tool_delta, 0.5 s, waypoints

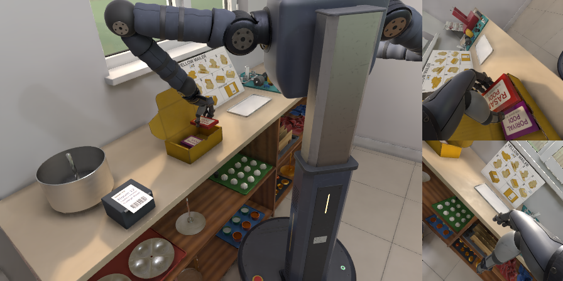R 477 511 1271, -8 100 3, -91 -9 40, 96, tips 15 -12 123, 21 106 124, 4 106 125, -12 106 122, -28 102 103. L -72 532 1038, -16 98 14, -62 0 -78, 65, tips 15 -9 125, 21 -88 126, 4 -89 126, -12 -84 121, -27 -85 109. Base. Camera 1433, -4 52 85, 100 8 0

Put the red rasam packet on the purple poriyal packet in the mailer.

R500500500500500500500t500500500i500500500m500500500r500500500l500502499 L492546507500500500485t500484499i500509500m500507499r500500500 B500500500
